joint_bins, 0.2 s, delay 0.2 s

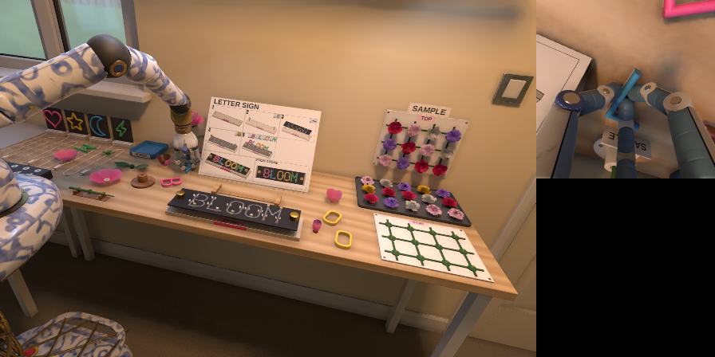R joints 41 60 31 76 -38 49 -86, 593 -234 15, 6 -5 -100, 8 100 -5, 7, tips 0 -13 147, 8 6 146, -9 6 146. Torso joints 516. Base. Camera -346 -711 550, 86 15 -48, 21 -97 8

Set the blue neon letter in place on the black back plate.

128 126 129 128 129 129 128 0 128 128 128 128 128 128 128 128 128 128 128 128 128
